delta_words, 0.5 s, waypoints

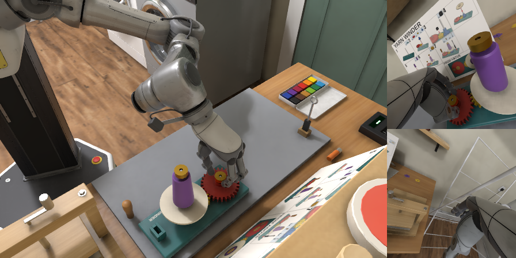R -492 361 276, 0 100 0, 27 0 -96, 104, tips 9 -10 133, 25 112 135, 7 113 135, -11 113 131. L 40 580 430, 0 100 0, -83 0 55, 26, tips 15 -28 134, 26 -70 135, 6 -72 135, -11 -43 72. Camera 651, -2 71 70, 100 3 0

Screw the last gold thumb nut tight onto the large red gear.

R right 0 tipaway 0 L down 1 ccw 1 close 24t503467489i497519495m499518494r500500497
